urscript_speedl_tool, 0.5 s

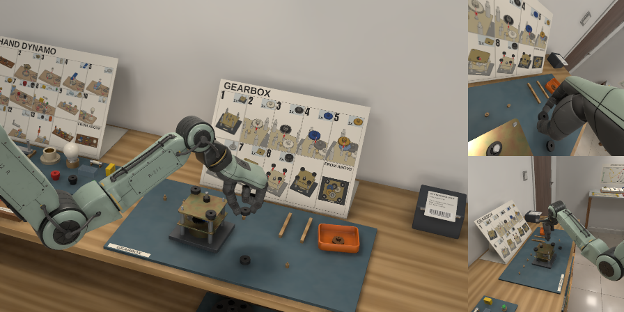R 70 975 1328, 2 100 1, 98 -2 18, 9, tips 20 37 148, 21 76 150, 8 54 76, -13 52 67. Camera 1944, 2 53 85, 100 -4 0

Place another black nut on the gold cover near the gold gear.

speedl(in_tool([0.090, -0.084, -0.056, 0.00, 0.00, 0.62]), a=5)
rq_move(255)
set_thumb([0.000, 0.000, 0.000])
set_index([0.000, 0.000, 0.000])
set_middle([0.000, 0.000, 0.000])
set_ring([0.000, 0.000, 0.000])
